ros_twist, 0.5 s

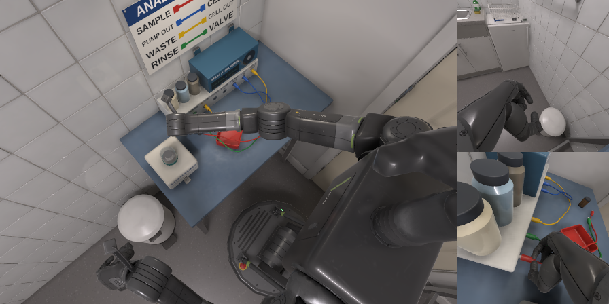R 594 -79 31, 36 12 -93, -29 -93 -23, 0, tips 14 39 105, 19 54 109, 7 45 62, -10 43 56, -22 42 51. L 419 383 200, 53 -28 -80, -25 -95 17, 9, tips 18 -30 107, 17 -65 108, 6 -44 74, -10 -40 66, -21 -39 60. Base. Camera 180 211 958, 22 -30 -93, -79 -61 1

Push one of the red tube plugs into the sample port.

right_twist: {linear: {x: 0.015, y: 0.000, z: 0.001}, angular: {x: 0.00, y: 0.00, z: 0.00}}
right_gripper: {position: 0.000}
right_thumb: {thumb_x: 0.000, thumb_y: 0.000, thumb_z: 0.000}
right_index: {index_x: 0.000, index_y: 0.000, index_z: 0.000}
right_middle: {middle_x: 0.000, middle_y: 0.000, middle_z: 0.000}
right_ring: {ring_x: 0.000, ring_y: 0.000, ring_z: 0.000}
right_little: {little_x: 0.000, little_y: 0.000, little_z: 0.000}
left_twist: {linear: {x: -0.001, y: 0.000, z: 0.000}, angular: {x: 0.00, y: 0.00, z: 0.00}}
left_gripper: {position: 0.010}
left_thumb: {thumb_x: 0.000, thumb_y: 0.000, thumb_z: 0.000}
left_index: {index_x: 0.000, index_y: 0.000, index_z: 0.000}
left_middle: {middle_x: 0.000, middle_y: 0.000, middle_z: 0.000}
left_ring: {ring_x: 0.000, ring_y: 0.000, ring_z: 0.000}
left_little: {little_x: 0.000, little_y: 0.000, little_z: 0.000}
cmd_vel: {linear: {x: 0.000, y: 0.000}, angular: {z: 0.000}}
